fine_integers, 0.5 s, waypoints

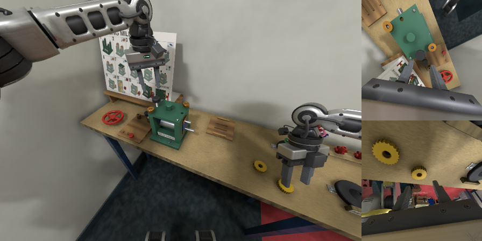R 255 -358 898, -50 -5 -87, 11 -99 0, 55. L 531 104 1073, 0 0 -100, -41 91 0, 42. Base. Camera 122 -1 1291, 72 -1 -70, -1 -100 0
25526,-35765,89753,30035,1591,-8074,5549,53123,10400,107267,-6560,30696,3,4207,0,0,0

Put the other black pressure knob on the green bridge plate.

25547,-35727,89749,30032,1590,-8076,5549,56249,14244,97761,-19919,24325,36,4207,5,-2,0
